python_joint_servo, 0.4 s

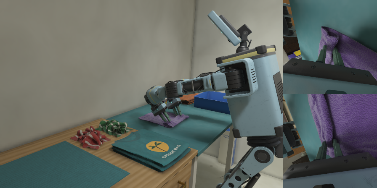R joints 92 1 -103 31 -59 96 -59, 496 -63 830, -60 20 -78, 79 0 -61, 22. L joints 92 8 -100 39 118 -96 -58, 495 102 830, -60 -20 -77, 79 1 -61, 22. Torso joints 465. Base. Camera -267 1374 1381, 60 -76 -24, -78 -62 2
right.servo_j([1.610, 0.015, -1.798, 0.535, -1.021, 1.673, -1.023])
right.gripper.move(0.022)
left.servo_j([1.607, 0.145, -1.746, 0.675, 2.066, -1.669, -1.006])
left.gripper.move(0.022)
torso.move(0.465)
base.move(0.000, 0.000, 0.000)

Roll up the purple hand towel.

right.servo_j([1.638, 0.029, -1.794, 0.566, -1.028, 1.657, -1.011])
right.gripper.move(0.026)
left.servo_j([1.645, 0.158, -1.771, 0.707, 2.085, -1.642, -1.000])
left.gripper.move(0.026)
torso.move(0.466)
